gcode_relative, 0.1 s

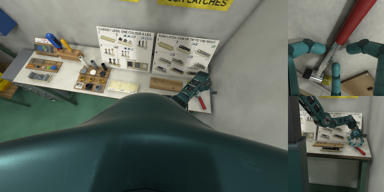R 445 -399 12, 0 0 -100, -26 96 0, 43, tips 0 -30 137, 26 15 136, -25 15 137. Camera 87 2 774, 37 1 -93, 3 -100 0

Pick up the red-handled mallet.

G91 G1 X0.1 Y0.0 Z-1.6 A0.0 B0.0 C0.0 S42.8
